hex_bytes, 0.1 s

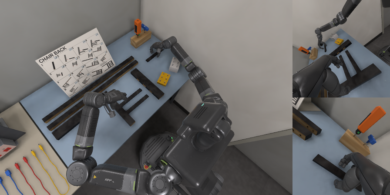R 135 914 844, -1 100 1, -72 -1 70, 46, tips 15 16 124, 24 77 126, 6 77 125, -10 40 66, -22 39 60. L -112 784 322, 1 100 0, -71 1 -70, 68, tips 15 -5 124, 24 -88 126, 6 -88 125, -10 -40 66, -21 -39 60. Base. Camera 930, 6 90 43, 100 -7 0

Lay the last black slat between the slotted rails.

80080080080080080094B7FF8208008007DF8008007E08008008008008008008008008008008008008004AE800800800800800800800800800800800800800800800800800800
